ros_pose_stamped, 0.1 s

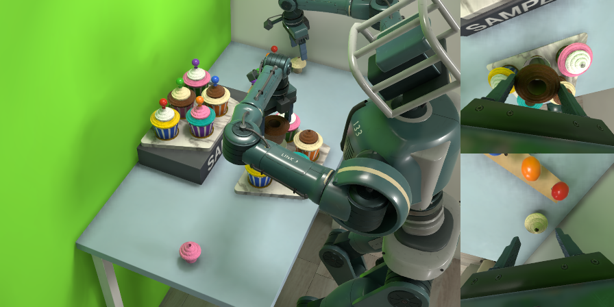R 472 -543 92, -15 -13 -98, 70 -71 -1, 71. L 388 -115 146, 0 0 -100, -51 -86 0, 84. Base. Camera -69 1121 1381, 30 -63 -72, -91 -42 -2
right_pose: {position: {x: 0.4716, y: -0.5427, z: 0.0920}, orientation: {x: 0.921, y: 0.377, z: -0.097, w: 0.034}}
right_gripper: {position: 0.0711}
left_pose: {position: {x: 0.3885, y: -0.1154, z: 0.1455}, orientation: {x: -0.964, y: 0.264, z: 0.002, w: 0.002}}
left_gripper: {position: 0.0843}
base: {forward: 0.0000, left: 0.0000, turn_left: 0.000}

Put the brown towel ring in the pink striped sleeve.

right_pose: {position: {x: 0.4716, y: -0.5427, z: 0.0890}, orientation: {x: 0.921, y: 0.376, z: -0.095, w: 0.036}}
left_pose: {position: {x: 0.3885, y: -0.1148, z: 0.1431}, orientation: {x: -0.964, y: 0.264, z: 0.001, w: 0.001}}
left_gripper: {position: 0.0815}
base: {forward: -0.0002, left: -0.0003, turn_left: 0.000}
